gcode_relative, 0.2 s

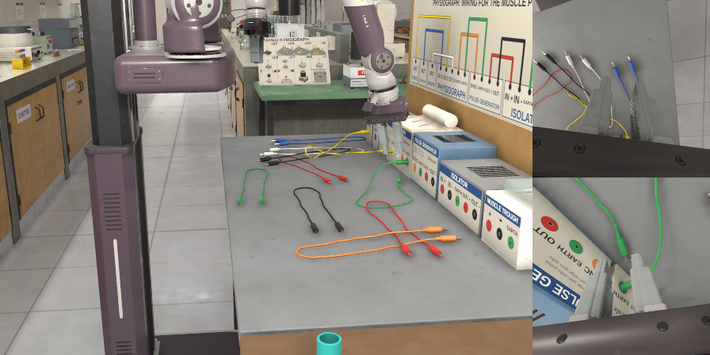R 533 -79 875, 23 7 -97, -85 49 -17, 24. L 241 470 1047, -1 -19 -98, 42 89 -18, 24. Base. Camera 93 -1497 1217, 8 96 -28, 100 -9 -1

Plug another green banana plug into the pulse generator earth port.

T1 G91 G1 X5.7 Y2.8 Z-19.8 A-0.1 B0.0 C3.1 S19.0
T2 G91 G1 X-0.3 Y0.0 Z0.1
